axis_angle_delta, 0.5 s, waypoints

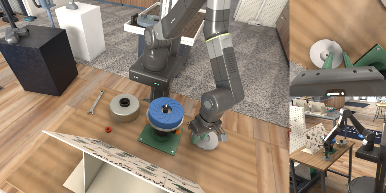R 438 355 17, 0 0 -100, 71 -70 0, 32. Base. Camera 884 291 614, -67 -28 -69, -42 91 4

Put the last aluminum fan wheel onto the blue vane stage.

position: 0.0 0.1 4.1; rotation: 0.65 0.75 -0.08 0.4; gripper: 0.0
base: 0.0 0.0 0.0
